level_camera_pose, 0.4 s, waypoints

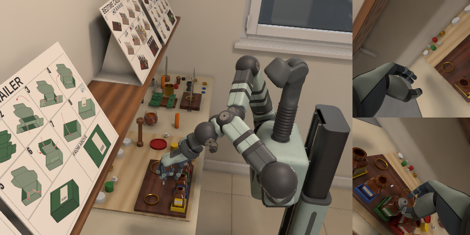R 83 847 1132, -5 100 6, -99 -5 13, 15, tips 12 20 105, 13 59 105, 6 36 60, -8 34 54. L 25 747 905, 1 100 0, 100 -1 -5, 22, tips 13 -22 104, 20 -57 105, 5 -56 106, -9 -34 55. Base. Camera 977, 3 51 86, 100 -6 0
R521712533495600506401495513015t500500500i500500500m500500500r500500500 L506687476501600500600499495022t500500500i500500500m500500500r500500500 B500500500

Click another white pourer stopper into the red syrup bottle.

R520709546496600505401496513020t500497500i500503500m500500502r500500501 Li500499500r500500499
